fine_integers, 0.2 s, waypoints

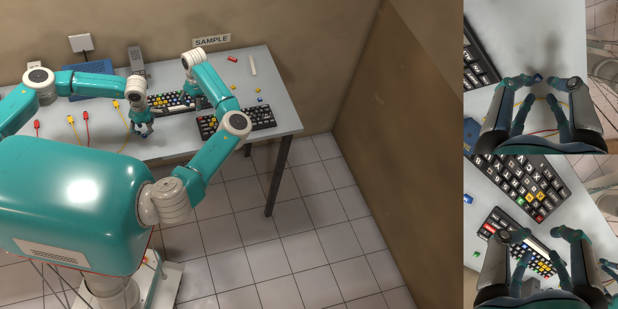R 565 -211 933, 1 0 -100, -45 89 -1, 44, tips 0 -29 123, 29 0 124, 0 29 123, -29 0 123. L 444 -44 877, 0 -1 -100, -57 -82 1, 30, tips 0 22 123, 21 0 123, 0 -22 123, -21 0 123. Base. Camera -463 -494 2194, 55 7 -83, 20 -98 5
56483,-21071,93342,-7263,30494,-63,4387,0,-2865,12338,2880,0,12362,0,2861,12316,-2863,0,12299,44427,-4403,87677,29900,-9439,-41,3019,0,2181,12300,2131,0,12308,0,-2178,12337,-2129,0,12309,0,0,0

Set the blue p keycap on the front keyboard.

56487,-21071,93338,-7263,30494,-63,4399,0,-2828,12323,2892,0,12356,0,2819,12332,-2875,0,12294,44781,-3994,86333,29900,-9435,-39,3017,0,2189,12299,2149,0,12303,0,-2187,12273,-2147,0,12304,3,0,0
